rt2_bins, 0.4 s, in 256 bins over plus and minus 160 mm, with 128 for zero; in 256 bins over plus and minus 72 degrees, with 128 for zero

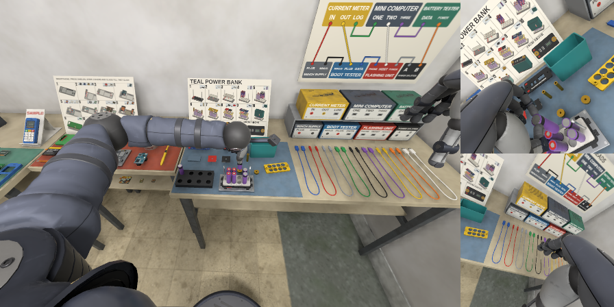R 445 -193 440, 0 0 -100, 100 0 0, 96, tips 15 -12 123, 21 106 124, 4 106 125, -13 107 122, -28 104 102. L 553 146 145, 0 0 -100, -95 -30 0, 5, tips 18 -32 106, 18 -60 108, 6 -45 63, -10 -43 56, -22 -42 51. Base. Camera 126 27 622, 66 24 -71, 34 -94 0

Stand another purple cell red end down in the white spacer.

0 128 128 128 128 128 128 0 128 128 128 128 128 128 128 128 128 128 128 128 128 128 128 128 127 110 127 124 128 255 128 128 128 128 128 128 128 128 128 128 128 128 128 128 128 128 128 128
